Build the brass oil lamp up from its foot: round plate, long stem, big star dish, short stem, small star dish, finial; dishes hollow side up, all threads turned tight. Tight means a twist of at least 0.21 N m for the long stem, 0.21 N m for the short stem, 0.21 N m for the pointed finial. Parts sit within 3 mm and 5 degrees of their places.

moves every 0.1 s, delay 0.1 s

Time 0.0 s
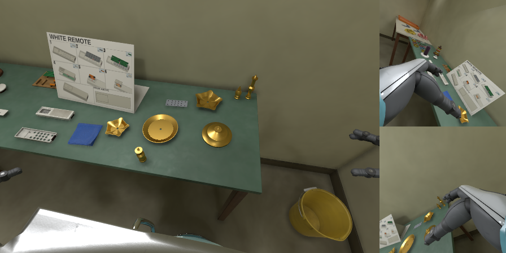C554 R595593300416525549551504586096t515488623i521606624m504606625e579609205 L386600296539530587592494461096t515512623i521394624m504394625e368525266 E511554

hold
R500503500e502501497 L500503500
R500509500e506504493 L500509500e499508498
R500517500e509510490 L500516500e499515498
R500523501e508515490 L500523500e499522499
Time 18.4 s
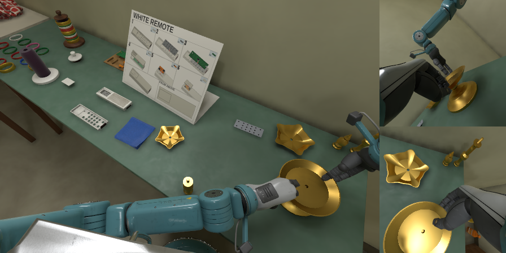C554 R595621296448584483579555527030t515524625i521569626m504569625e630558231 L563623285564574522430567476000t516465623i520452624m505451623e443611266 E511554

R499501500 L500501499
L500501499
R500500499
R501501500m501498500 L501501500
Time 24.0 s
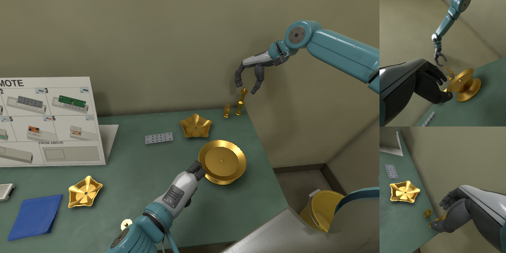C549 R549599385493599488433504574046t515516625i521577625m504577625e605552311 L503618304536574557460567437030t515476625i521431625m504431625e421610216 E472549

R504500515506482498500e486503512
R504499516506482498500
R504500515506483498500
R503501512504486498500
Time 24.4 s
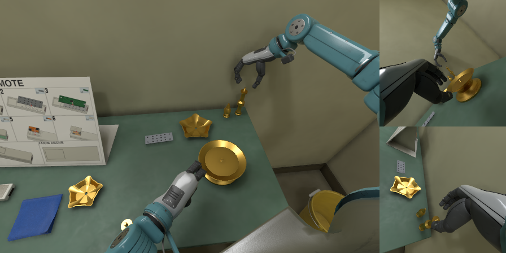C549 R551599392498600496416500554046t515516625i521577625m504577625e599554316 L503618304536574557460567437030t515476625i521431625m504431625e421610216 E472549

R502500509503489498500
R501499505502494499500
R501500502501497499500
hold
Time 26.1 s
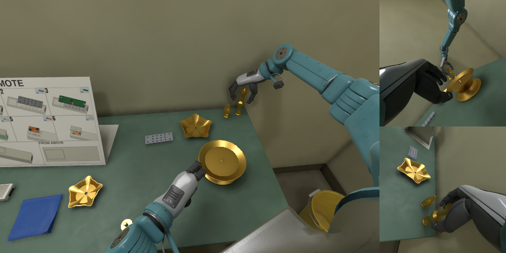C549 R552624396500600500409500542046t515516625i521577625m504577625e589565320 L503618304536574557460567437030t515476625i521431625m504431625e421610216 E472549

hold
hold
Rt501505500i500497500m500497500
Rt501507500i500495500m500495500
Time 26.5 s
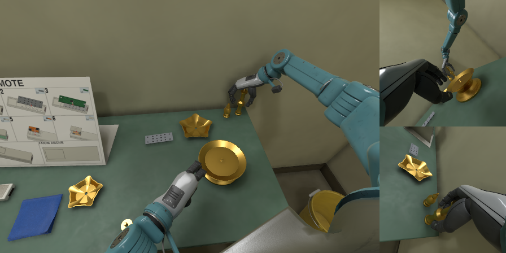C549 R552627396500600500409500542045t515516625i521577625m504577625e587566320 L503618304536574557460567437030t515476625i521431625m504431625e421610216 E472549

Ri500495500m500495500
Rt500505500i500495500m500495500
Rt500505500i500495500m500495500
Ri500495500m500495500
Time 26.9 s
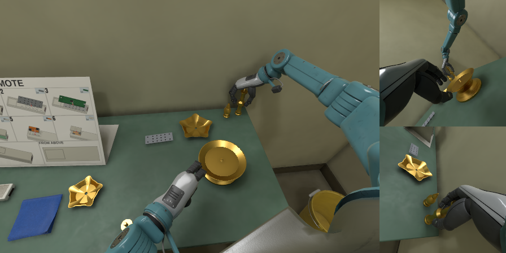C549 R552627396500600500409500542032t515523625i521571625m504571625e587566320 L503618304536574557460567437030t515476625i521431625m504431625e421610216 E472549

Rt500499500i500495500m500495500
Ri500495500m500495500
Ri500495500m500495500
Ri500495500m500495500
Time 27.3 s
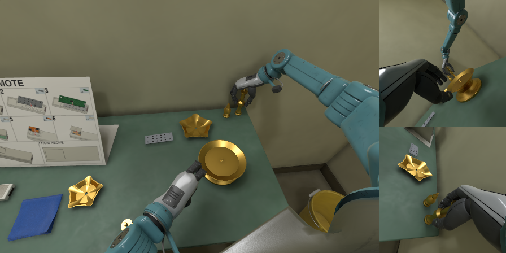C549 R552627396500600500409500542027t515523625i521565626m504564626e587566320 L503618304536574557460567437030t515476625i521431625m504431625e421610216 E472549

Rt500502500i500499500m500499500
Rt500510498i500496499m500499499
Rt501517496i500493497m500497498
Rt501520494i499489496m500495497
Rt502518495
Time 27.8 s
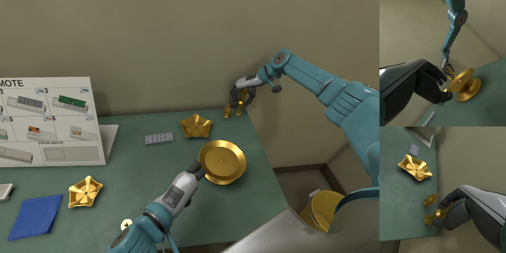C549 R552627396500600500409500542023t515525624i521563625m504563625e587566320 L503618304536574557460567437030t515476625i521431625m504431625e421610216 E472549

R500500500t501518496m500493498
Ri500488496
hold
hold
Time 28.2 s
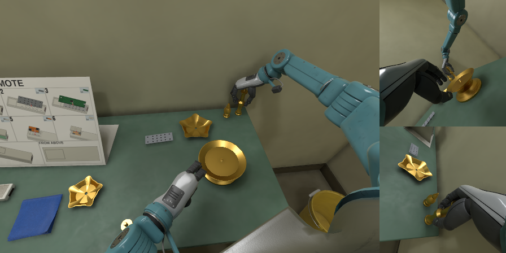C549 R552627396500600500409500542022t515525625i521563625m504562625e587566320 L503618304536574557460567437030t515476625i521431625m504431625e421610216 E472549

R500488500
R500476499500499500500
R501470493501494500500
R501473486500488500500
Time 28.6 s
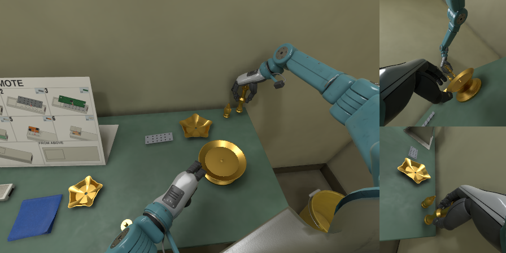C549 R552621395500600500409500541022t515525625i522563625m504563626e589565320 L503618304536574557460567437030t515476625i521431625m504431625e421610216 E472549

R503482481500483500500
R503490480500481501500e508493497
R503495479500481500500
R503495479500481500500
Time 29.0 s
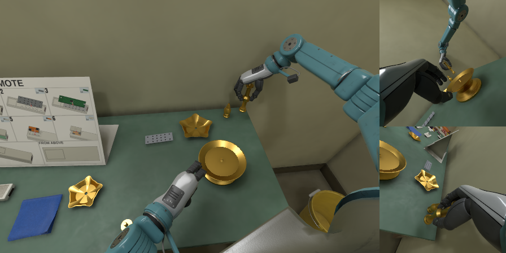C549 R553614387500600501401500517022t515525625i522563625m504563626e594561318 L503618304536574557460567437030t515476625i521431625m504431625e421610216 E472549

R502496478499481500500
R503496478499481500500
R502496478500481500500
R502496479500481500500
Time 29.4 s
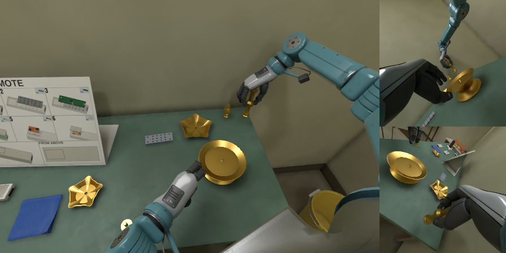C549 R554613378500600501401500489022t515525625i522563625m504563626e596560317 L503618304536574557460567437030t515476625i521431625m504431625e421610216 E472549

R502496479500481500500
R502496479499481500500
R502496480499481499500
R500496481500481499500
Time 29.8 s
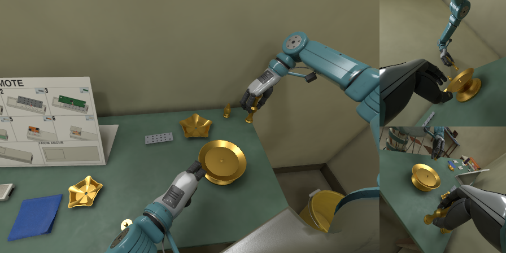C549 R555612369500600501408500461022t515525625i522563625m504563626e598559315 L503618304536574557460567437030t515476625i521431625m504431625e421610216 E472549

R499496482500481500500
R498496483500481500500
R496496484500481500500
R495496485499481500500
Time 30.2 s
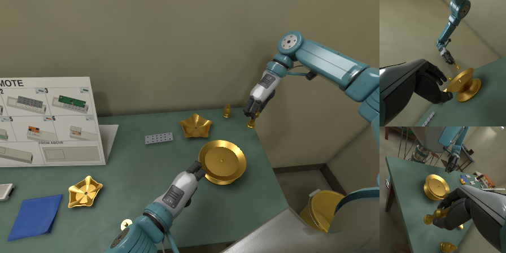C549 R555610362500600502422501437022t515525625i522563625m504563626e598559315 L503618304536574557460567437030t515476625i521431625m504431625e421610216 E472549

R494496486499481500500
R493496487500481500500e494498506
R492495488500481500500
R491495489500481500500
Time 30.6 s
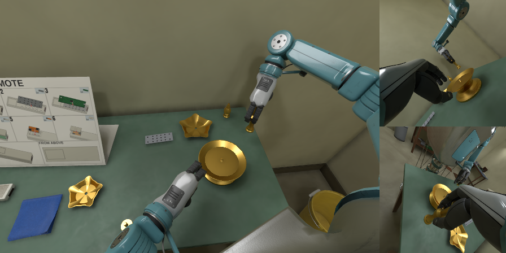C549 R552609356500600501443501418022t515525625i522563625m504563626e597559317 L503618304536574557460567437030t515476625i521431625m504431625e421611216 E472549

R489496490500481499500
R488496491500481499500e489500508
R487496492500481500500e489495509
R486496493499481500500e488491510
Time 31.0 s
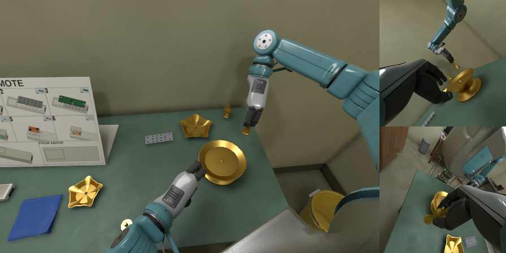C549 R547607351500600501469501405022t515525625i522563625m504563626e593560319 L503618304536574557460567437030t515476625i521431625m504431625e421610216 E472549

R484496495499481500500t502518495m501493497e486490511
R483496496500481500500e484490512
R482495496500481500500e483490511
R481495497500481500500e481489511
